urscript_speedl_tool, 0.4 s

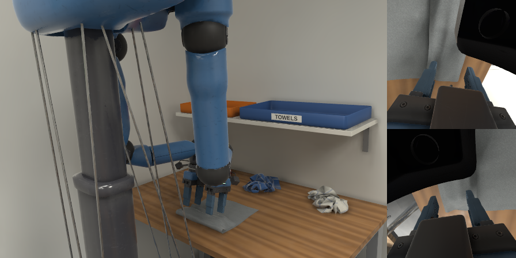R 51 565 1195, -18 97 -18, 68 25 69, 55. L -36 566 1284, -18 97 -18, -68 -26 -69, 55. Camera 623, -1 20 98, 100 5 0

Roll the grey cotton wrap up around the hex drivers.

speedl(in_tool([0.000, 0.008, 0.012, 0.00, 0.00, 0.00]), a=5) # right
rq_move(105) # right
speedl(in_tool([0.000, -0.003, 0.013, 0.00, 0.00, 0.00]), a=5) # left
rq_move(105) # left
